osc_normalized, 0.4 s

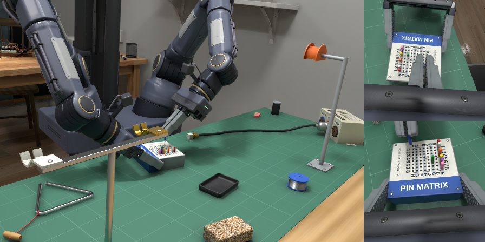R 459 -157 25, 11 81 -57, 99 -14 0, 100. L 452 -99 81, -10 -70 -71, -99 13 0, 3. Camera 1162 -659 410, -72 62 -32, 62 78 10

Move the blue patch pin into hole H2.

[0.000, 0.000, 0.000, 0.000, 0.000, 0.000, -0.63, 0.001, 0.001, -0.036, 0.000, 0.000, 0.000, 1.00]
